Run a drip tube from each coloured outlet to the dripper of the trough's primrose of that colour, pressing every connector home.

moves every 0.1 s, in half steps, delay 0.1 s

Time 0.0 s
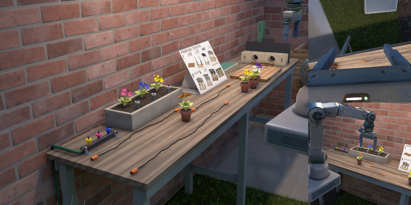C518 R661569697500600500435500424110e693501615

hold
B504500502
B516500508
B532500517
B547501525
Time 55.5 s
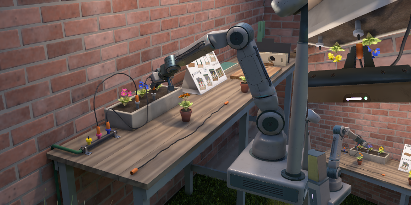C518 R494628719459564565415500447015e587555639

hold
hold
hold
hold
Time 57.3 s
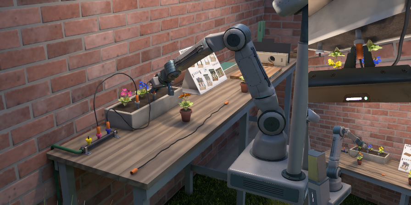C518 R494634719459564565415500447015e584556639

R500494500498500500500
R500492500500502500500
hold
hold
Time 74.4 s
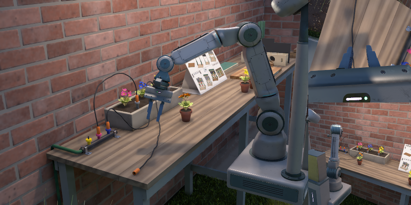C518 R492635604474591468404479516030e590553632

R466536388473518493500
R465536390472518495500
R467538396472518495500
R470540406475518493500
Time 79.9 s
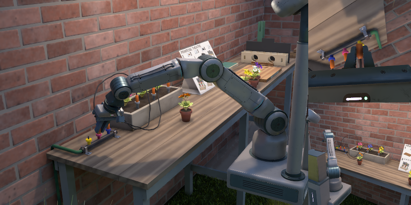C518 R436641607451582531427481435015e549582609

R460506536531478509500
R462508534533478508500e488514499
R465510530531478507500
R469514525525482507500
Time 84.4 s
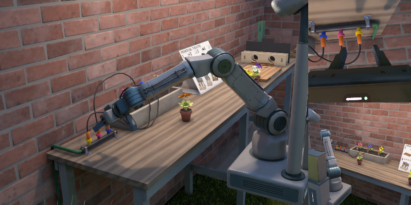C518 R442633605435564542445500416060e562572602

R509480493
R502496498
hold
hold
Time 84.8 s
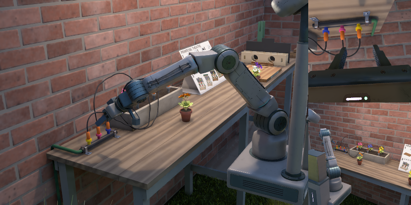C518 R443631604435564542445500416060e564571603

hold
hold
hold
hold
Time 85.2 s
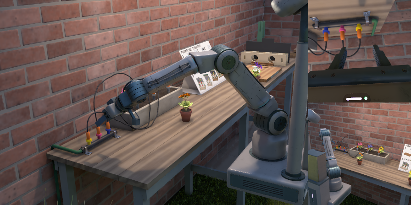C518 R443631604436564542445500416060e563571603

hold
hold
hold
hold
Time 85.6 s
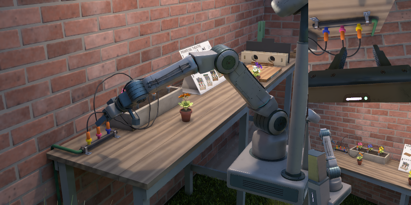C518 R443631604436564542445500416060e563571603

done
